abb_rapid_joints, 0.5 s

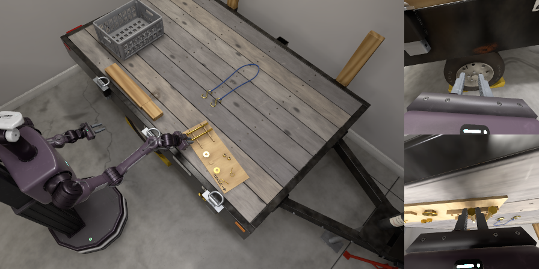R joints 37 -9 8 75 31 -61 150, 743 -276 775, 69 -13 -71, 18 98 0, 18. L joints -41 22 -5 114 10 -8 5, 422 269 611, 91 -3 -41, -12 -97 -21, 30. Torso joints 555. Base. Camera 229 -845 2246, 35 33 -88, 73 -68 4
T_ROB_R: MoveAbsJ [36.9,-8.7,8.3,74.8,31.0,-60.9,149.9], vmax, fine, tool0;
T_ROB_R: g_MoveTo 18.4;
T_ROB_L: MoveAbsJ [-41.0,22.3,-4.9,114.4,9.8,-8.0,4.7], vmax, fine, tool0;
T_ROB_L: g_MoveTo 30.2;
Set_torso [554.6];
Set_base [0.0,0.0,0.0];

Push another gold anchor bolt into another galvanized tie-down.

T_ROB_R: MoveAbsJ [39.8,-6.9,4.9,76.8,36.0,-66.3,148.0], vmax, fine, tool0;
T_ROB_R: g_MoveTo 0.5;
Set_base [0.0,-0.1,0.0];
